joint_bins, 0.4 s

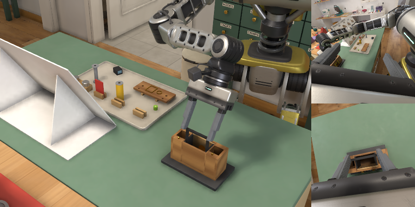R joints 76 18 -69 75 -136 91 68, 619 -119 131, 48 -16 -86, -32 -95 0, 65. L joints 39 32 12 141 -66 87 -23, 268 106 363, 9 -96 -26, -92 1 -38, 110. Torso joints 428. Base. Camera 1365 30 734, -78 -27 -57, -33 94 0

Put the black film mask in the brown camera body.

125 129 127 128 126 125 129 128 128 128 128 128 128 128 128 255 128 128 128 128
